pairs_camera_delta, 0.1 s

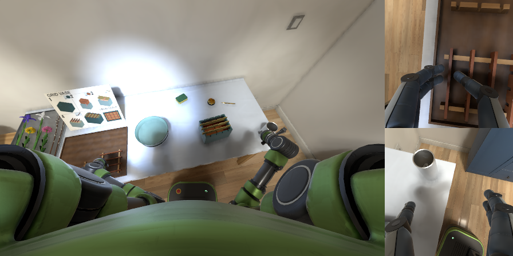R 446 80 744, 49 24 84, 50 72 -49, 126, tips 0 -75 146, 12 74 147, -12 74 147. L -570 287 827, -30 58 76, -22 -82 53, 17, tips 0 18 145, 12 -16 146, -12 -17 146. Base. Camera 909, 0 -48 -88

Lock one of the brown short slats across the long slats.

R: index index_x=+0 index_y=+0 index_z=+0 middle middle_x=+0 middle_y=+0 middle_z=+0 | L: position x=+0 y=+7 z=+12 grip=-4 thumb thumb_x=+0 thumb_y=-3 thumb_z=-1 index index_x=+0 index_y=+2 index_z=-1 middle middle_x=+0 middle_y=+2 middle_z=-1 | base forward=+0 left=+0 turn_left=+0.0
